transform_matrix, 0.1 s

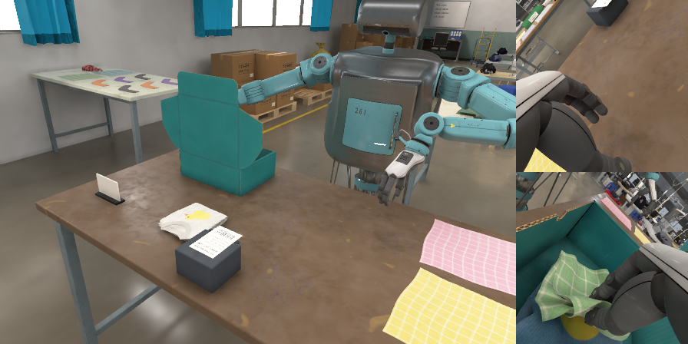R 411 -475 862, 0 22 -98, 1 98 22, 0, tips 13 35 125, 22 48 125, 4 50 125. L 448 176 922, -1 0 -100, -97 26 1, 60, tips 15 -10 124, 21 -84 125, 4 -84 125. Base. Camera 1413 339 1395, -76 -50 -42, -56 83 3
right matrix: -1.000 0.014 -0.001 0.411 0.013 0.975 0.220 -0.475 0.004 0.220 -0.976 0.862; gripper: 0.000; thumb: 0.013 0.035 0.125; index: 0.022 0.048 0.125; middle: 0.004 0.050 0.125
left matrix: -0.261 -0.965 -0.006 0.448 -0.965 0.261 -0.004 0.176 0.006 0.005 -1.000 0.922; gripper: 0.060; thumb: 0.015 -0.010 0.124; index: 0.021 -0.084 0.125; middle: 0.004 -0.084 0.125
base: 0.000 0.000 0.000

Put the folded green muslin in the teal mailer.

right matrix: -1.000 0.013 0.002 0.412 0.013 0.984 0.178 -0.478 0.001 0.178 -0.984 0.858; thumb: 0.017 0.054 0.118; index: 0.019 0.037 0.120; middle: 0.004 0.044 0.122
left matrix: -0.261 -0.965 -0.006 0.449 -0.965 0.261 -0.004 0.176 0.006 0.005 -1.000 0.922; thumb: 0.015 -0.009 0.124; middle: 0.004 -0.085 0.125
